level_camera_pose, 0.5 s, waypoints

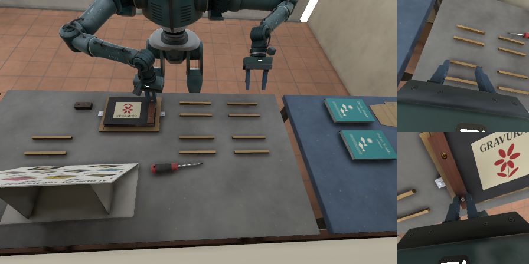R -161 666 567, -1 100 1, -100 -1 8, 16. L 288 584 591, 4 71 -70, -100 1 -5, 60. Base. Camera 1583, 6 85 52, 100 -7 0
R460667392499600501400499508016 L572646398504571430400501495060 B500500500

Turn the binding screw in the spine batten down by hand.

R460667392499600500400499508000
